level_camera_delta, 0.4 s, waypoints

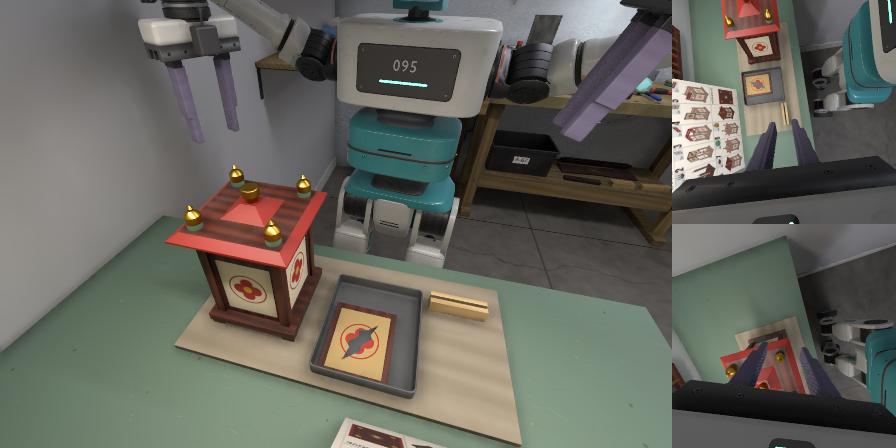R -213 213 538, 0 100 0, 66 0 76, 60. L 297 142 384, -30 95 8, 26 0 97, 28. Base. Camera 552, 0 62 78, 100 -1 0

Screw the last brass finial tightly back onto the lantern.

R453446551501500500501 L500500500 B500500500
